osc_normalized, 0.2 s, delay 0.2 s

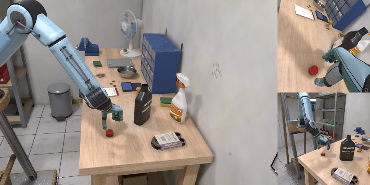R 772 -182 962, 0 0 -100, 62 78 -1, 67, tips 15 5 125, 21 89 126, 4 87 125, -12 88 122, -27 86 110. Camera 710 -1073 1649, 19 85 -50, 98 -18 6

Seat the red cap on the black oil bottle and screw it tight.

[-0.004, 0.000, -0.136, 0.000, 0.000, 0.000, 0.22, 0.000, 0.038, 0.000, 0.000, -0.040, 0.000, 0.000, -0.043, 0.000, 0.000, -0.043, 0.000, 0.001, -0.033, 0.000]
